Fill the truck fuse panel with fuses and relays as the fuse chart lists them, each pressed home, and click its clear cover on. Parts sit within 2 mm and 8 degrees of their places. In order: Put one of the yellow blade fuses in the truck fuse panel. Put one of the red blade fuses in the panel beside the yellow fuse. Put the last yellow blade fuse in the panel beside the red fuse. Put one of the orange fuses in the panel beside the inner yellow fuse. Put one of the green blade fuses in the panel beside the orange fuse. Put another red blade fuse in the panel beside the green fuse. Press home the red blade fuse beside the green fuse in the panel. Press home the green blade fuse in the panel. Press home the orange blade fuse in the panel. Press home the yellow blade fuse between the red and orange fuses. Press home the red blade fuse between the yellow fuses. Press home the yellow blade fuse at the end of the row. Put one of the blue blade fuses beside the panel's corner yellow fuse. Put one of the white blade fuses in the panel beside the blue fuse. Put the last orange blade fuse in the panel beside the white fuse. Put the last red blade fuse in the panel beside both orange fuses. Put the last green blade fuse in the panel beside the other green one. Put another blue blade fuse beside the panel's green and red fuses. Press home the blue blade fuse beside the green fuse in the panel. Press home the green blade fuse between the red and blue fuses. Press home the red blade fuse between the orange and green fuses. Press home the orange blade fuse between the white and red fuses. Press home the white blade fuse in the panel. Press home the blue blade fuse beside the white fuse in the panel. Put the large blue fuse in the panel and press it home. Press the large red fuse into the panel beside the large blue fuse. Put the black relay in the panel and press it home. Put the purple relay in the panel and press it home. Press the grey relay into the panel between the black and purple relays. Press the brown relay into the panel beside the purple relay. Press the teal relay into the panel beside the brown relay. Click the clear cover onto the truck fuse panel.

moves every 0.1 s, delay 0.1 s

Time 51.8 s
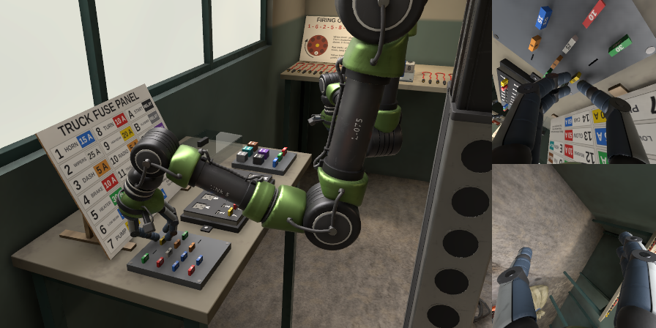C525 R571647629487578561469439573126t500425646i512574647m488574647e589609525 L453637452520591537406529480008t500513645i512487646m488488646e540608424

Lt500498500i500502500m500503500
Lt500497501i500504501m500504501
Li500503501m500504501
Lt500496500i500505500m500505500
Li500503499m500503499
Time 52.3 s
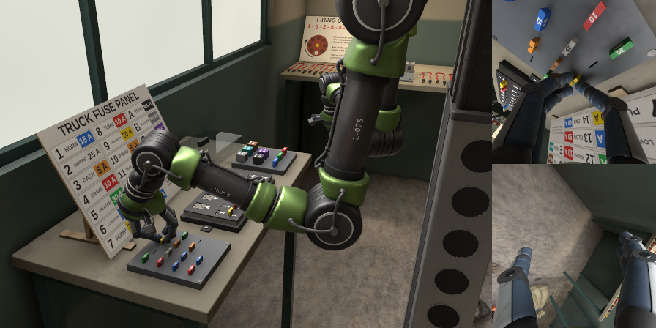C525 R571646629487578561469439573126t500425646i512574647m488574647e589609525 L454638452520591537406529480001t500510646i512491647m488492647e541608424

Lt500489495i500509496m500508496
Lt500482489i500516492m500514492
Lt500479487i500519490m500516491
Lt500482489m500513493
Li500520490
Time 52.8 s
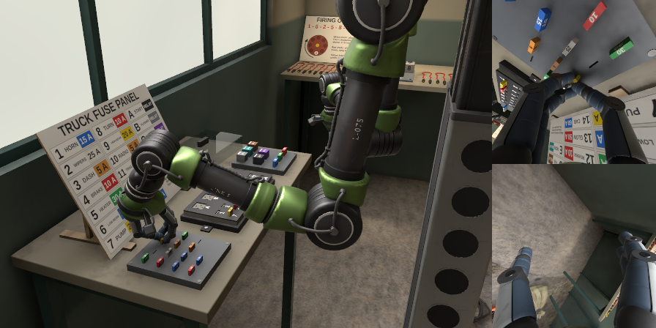C525 R571647629487578561469439573126t500425646i512574647m488574647e589609525 L454638452520591537406529480000t500505643i512492646m488500644e541608424

hold
hold
L500497499
L501494499
L501489499
L501485500
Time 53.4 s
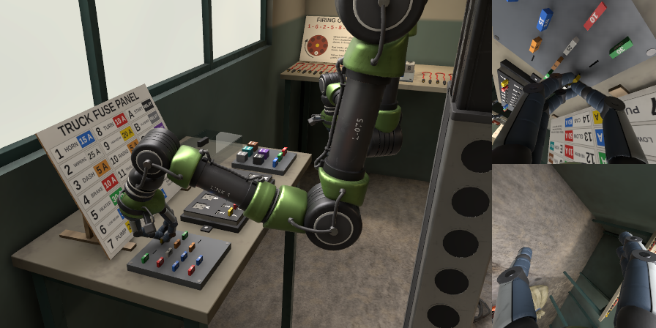C525 R571647629487578561469439573126t500425646i512574647m488574647e589609525 L454637452520591537406529480000t500505643i512493646m488500644e540608424

L503479502
L506476505
L514479512500499499500
L522486520499499497500
L532493530499499495500t500483491i500521489
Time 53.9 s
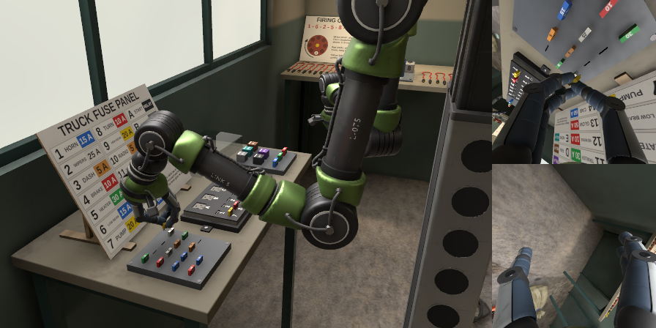C525 R570646629487578561469439573126t500425646i512574647m488574647e589609525 L456629455520591537407529480000t500504643i512493646m488500644e539608424

L540497538498498494500
L545499543498498494500
L547499545498498494500
L548500545498498494500
L547500544498498494500
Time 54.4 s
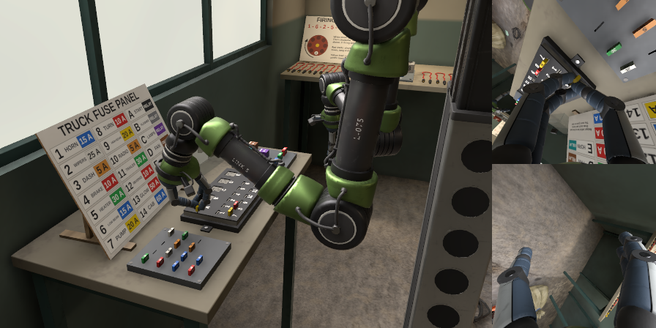C525 R571647629487578561469439573126t500425646i512574647m488574647e589609525 L474628472526590535410536476000t500505643i512493646m488500644e545609425

L546500543498498494500
L544500542498498494500
L538504536498499495500
L530508528499499496500
L519512517
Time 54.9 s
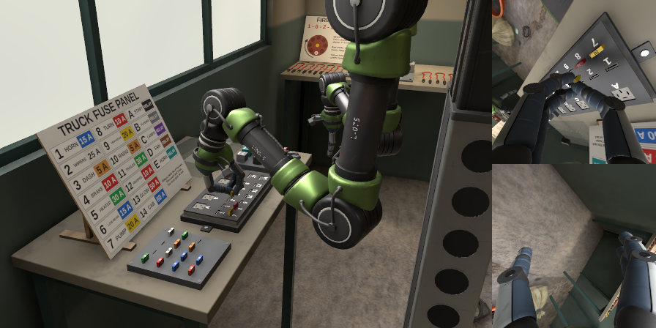C525 R571647629487578561469439573126t500425646i512574647m488574647e589609525 L492629490532589532413541472000t500505643i512493646m488500644e548609424

L510514508
L504511502
hold
hold
Lt500484492i500521488m500512494
